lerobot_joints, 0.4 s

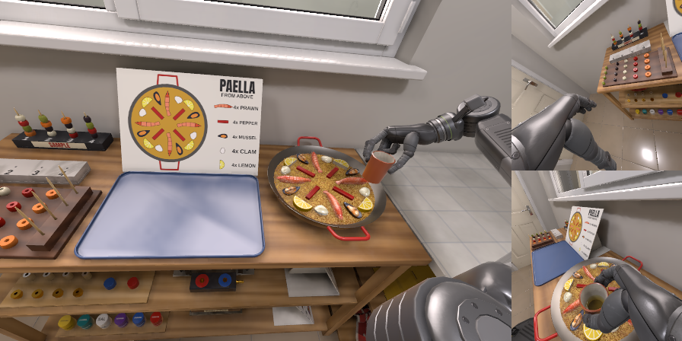R joints 103 110 -84 69 138 -93 -24, 265 -606 164, -4 67 -74, 100 5 -1, 46, tips 15 12 124, 24 73 125, 6 73 125, -10 43 56, -22 42 51. L joints 75 76 -27 112 80 -98 28, 442 398 242, 0 0 -100, -100 0 0, 96, tips 15 12 123, 21 -106 124, 4 -106 125, -13 -107 122, -28 -104 102. Torso joints 189. Base. Head -39 34. Camera 138 -57 481, 56 -52 -65, -62 -78 10
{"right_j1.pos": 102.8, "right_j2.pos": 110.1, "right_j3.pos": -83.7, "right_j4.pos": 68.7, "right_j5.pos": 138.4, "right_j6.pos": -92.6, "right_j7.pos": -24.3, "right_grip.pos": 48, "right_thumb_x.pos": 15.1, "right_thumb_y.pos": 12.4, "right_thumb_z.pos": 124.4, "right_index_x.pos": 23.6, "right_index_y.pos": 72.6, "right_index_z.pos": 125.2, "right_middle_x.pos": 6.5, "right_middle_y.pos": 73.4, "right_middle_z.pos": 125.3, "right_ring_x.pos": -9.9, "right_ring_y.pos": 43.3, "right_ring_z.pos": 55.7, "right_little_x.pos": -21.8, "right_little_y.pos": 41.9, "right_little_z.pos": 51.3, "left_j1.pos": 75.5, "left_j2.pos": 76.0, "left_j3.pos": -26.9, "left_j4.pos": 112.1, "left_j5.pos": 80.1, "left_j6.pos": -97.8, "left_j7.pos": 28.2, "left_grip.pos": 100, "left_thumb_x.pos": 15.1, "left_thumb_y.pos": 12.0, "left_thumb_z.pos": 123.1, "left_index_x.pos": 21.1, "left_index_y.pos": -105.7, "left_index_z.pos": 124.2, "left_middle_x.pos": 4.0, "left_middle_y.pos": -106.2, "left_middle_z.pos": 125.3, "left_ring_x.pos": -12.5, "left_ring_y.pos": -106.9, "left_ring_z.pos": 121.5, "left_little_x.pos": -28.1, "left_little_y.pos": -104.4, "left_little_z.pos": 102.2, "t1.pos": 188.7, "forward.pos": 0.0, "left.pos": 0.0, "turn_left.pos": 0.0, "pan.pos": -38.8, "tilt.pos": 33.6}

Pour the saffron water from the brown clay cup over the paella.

{"right_j1.pos": 101.7, "right_j2.pos": 103.5, "right_j3.pos": -90.0, "right_j4.pos": 67.6, "right_j5.pos": 139.9, "right_j6.pos": -77.1, "right_j7.pos": -21.1, "right_grip.pos": 32, "right_thumb_x.pos": 16.1, "right_thumb_y.pos": 34.6, "right_thumb_z.pos": 121.1, "right_index_x.pos": 22.5, "right_index_y.pos": 62.8, "right_index_z.pos": 123.3, "right_middle_x.pos": 6.1, "right_middle_y.pos": 60.2, "right_middle_z.pos": 121.4, "right_ring_x.pos": -10.1, "right_ring_y.pos": 42.8, "right_ring_z.pos": 55.9, "right_little_x.pos": -21.4, "right_little_y.pos": 41.9, "right_little_z.pos": 51.3, "left_j1.pos": 75.5, "left_j2.pos": 76.1, "left_j3.pos": -26.9, "left_j4.pos": 112.1, "left_j5.pos": 80.1, "left_j6.pos": -97.7, "left_j7.pos": 28.2, "left_grip.pos": 100, "left_thumb_x.pos": 15.1, "left_thumb_y.pos": 12.0, "left_thumb_z.pos": 123.1, "left_index_x.pos": 21.1, "left_index_y.pos": -105.7, "left_index_z.pos": 124.2, "left_middle_x.pos": 4.0, "left_middle_y.pos": -106.2, "left_middle_z.pos": 125.3, "left_ring_x.pos": -12.5, "left_ring_y.pos": -106.9, "left_ring_z.pos": 121.5, "left_little_x.pos": -28.1, "left_little_y.pos": -104.4, "left_little_z.pos": 102.2, "t1.pos": 188.7, "forward.pos": 0.0, "left.pos": 0.0, "turn_left.pos": 0.0, "pan.pos": -38.7, "tilt.pos": 33.6}
